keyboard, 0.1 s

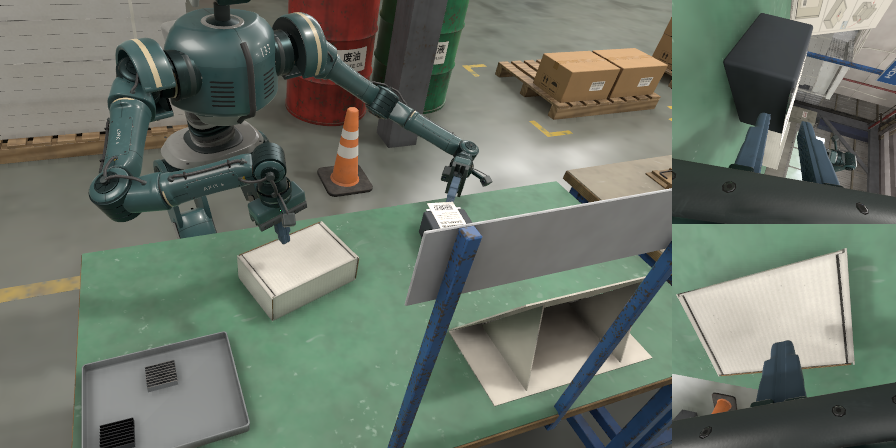R -51 736 805, 14 98 11, -80 18 -58, 0. L 390 822 1099, -36 17 -92, -6 -99 -16, 29. Base. Camera 1679, 6 65 76, 100 -9 0

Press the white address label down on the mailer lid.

L> s1 x4
